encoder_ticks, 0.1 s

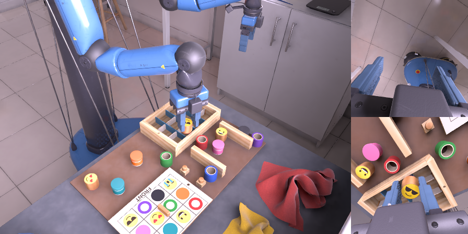R joints 2 5 107 0 -112 36, 460 -232 860, 0 0 -100, -62 -78 0, 35. L joints 12 10 100 0 -110 -12, 481 300 855, 0 0 -100, 0 -100 0, 94. Torso joints 693. Base. Camera 702 -821 1490, -31 65 -69, 90 43 0
2076,2108,3262,2048,777,2458,35,2184,2159,3185,2048,799,1912,94,693,0,0,2048

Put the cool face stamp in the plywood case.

2067,2055,3324,2045,763,2234,32,2184,2159,3185,2048,799,1912,94,693,0,0,2048
